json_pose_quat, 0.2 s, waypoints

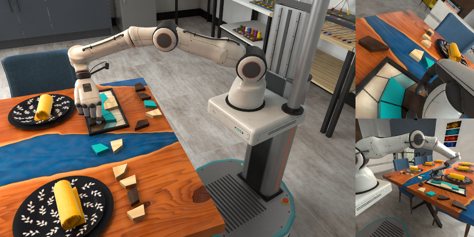R 617 -365 22, 1 -1 -100, 19 98 -1, 26, tips 23 34 155, 23 99 157, 9 64 89, -14 61 79, -31 60 72. Base. Camera 897 762 798, -44 -69 -57, -84 54 0
{"arm": {"position": [0.617, -0.365, 0.022], "rotation": [0.004, 0.095, 0.995, -0.007], "gripper": 0.026, "thumb": [0.023, 0.034, 0.155], "index": [0.023, 0.099, 0.157], "middle": [0.009, 0.064, 0.089], "ring": [-0.014, 0.061, 0.079], "little": [-0.031, 0.060, 0.072]}, "base": [0.000, 0.000, 0.000]}

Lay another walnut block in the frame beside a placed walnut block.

{"arm": {"rotation": [0.005, 0.091, 0.996, -0.007], "gripper": 0.011, "thumb": [0.023, 0.039, 0.153], "index": [0.024, 0.093, 0.155], "ring": [-0.014, 0.062, 0.079]}, "base": [0.000, 0.000, -0.001]}
